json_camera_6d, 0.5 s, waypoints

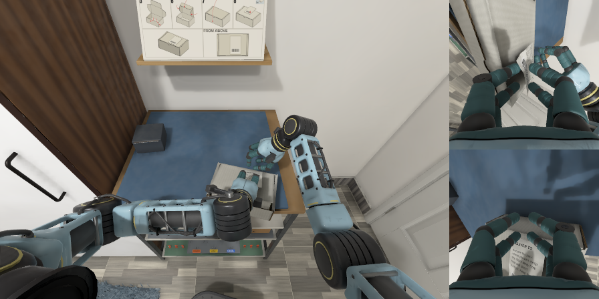R 107 45 684, -43 46 78, 84 52 17, 12, tips 18 -14 131, 19 15 131, -19 12 131, -19 -14 131. L 68 111 565, 24 -6 97, 22 -97 -11, 12, tips 19 15 131, 19 -13 129, -19 -15 131, -19 15 131. Base. Head 14 48. Camera 647, 0 -67 -74
{"right": {"position": [0.107, 0.045, 0.684], "rotation": [0.326, -0.723, 0.609, 0.840, 0.517, 0.165], "gripper": 0.012, "thumb": [0.018, -0.014, 0.131], "index": [0.019, 0.015, 0.131], "middle": [-0.019, 0.012, 0.131], "ring": [-0.019, -0.014, 0.131]}, "left": {"position": [0.068, 0.111, 0.565], "rotation": [-0.945, -0.242, 0.221, 0.222, -0.968, -0.114], "gripper": 0.012, "thumb": [0.019, 0.015, 0.131], "index": [0.019, -0.013, 0.129], "middle": [-0.019, -0.015, 0.131], "ring": [-0.019, 0.015, 0.131]}, "base": [0.000, 0.000, 0.000], "head": [0.243, 0.837]}

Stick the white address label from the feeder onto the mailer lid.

{"right": {"position": [0.108, 0.048, 0.687], "rotation": [0.325, -0.726, 0.606, 0.841, 0.514, 0.165], "gripper": 0.012, "thumb": [0.018, -0.014, 0.131], "index": [0.019, 0.014, 0.131], "middle": [-0.019, 0.034, 0.135], "ring": [-0.019, -0.014, 0.131]}, "left": {"position": [0.070, 0.110, 0.566], "rotation": [-0.945, -0.243, 0.220, 0.222, -0.968, -0.113], "gripper": 0.014, "thumb": [0.019, 0.015, 0.131], "index": [0.019, -0.015, 0.130], "middle": [-0.019, -0.015, 0.131], "ring": [-0.019, 0.014, 0.131]}, "base": [0.000, 0.000, 0.000], "head": [0.244, 0.837]}
